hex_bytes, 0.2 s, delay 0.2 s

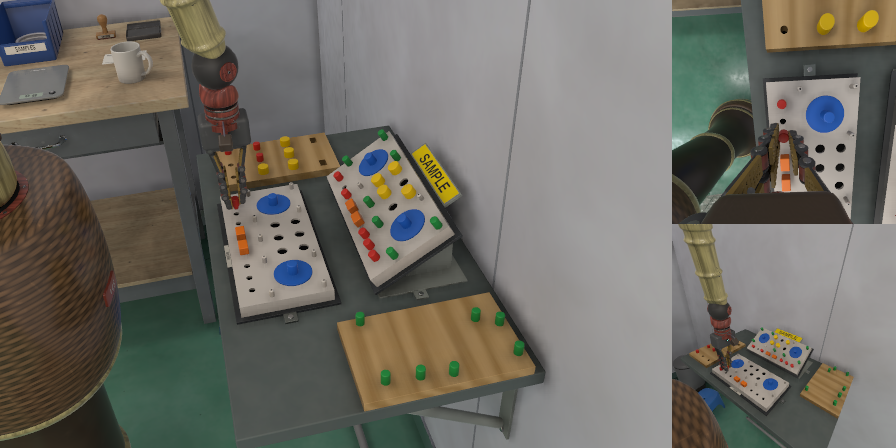R -238 761 1135, -1 100 0, 97 1 22, 14. Base. Camera 848, -3 60 80, 100 4 0

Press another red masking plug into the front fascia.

7E5800826800800800FFA800800800
